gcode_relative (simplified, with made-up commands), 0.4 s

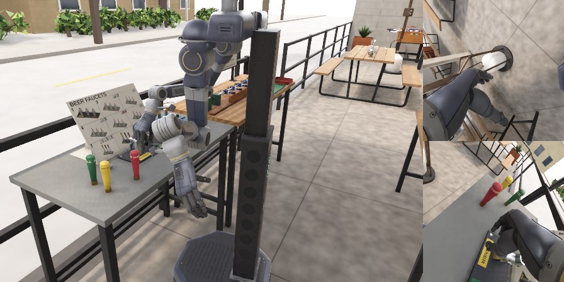R 361 95 84, 0 0 -100, 20 98 0, 15, tips 15 26 124, 15 68 126, 6 43 74, -10 40 66, -21 39 59. L -29 463 138, -59 -43 -69, 5 -87 50, 96, tips 15 12 123, 21 -106 124, 4 -106 125, -13 -107 122, -28 -104 102. Base. Camera -269 1202 682, 26 -87 -42, -96 -30 3

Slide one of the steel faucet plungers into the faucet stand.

T1 G91 G1 X12.7 Y-1.8 Z1.3 A0.0 B0.0 C0.0 S14.4
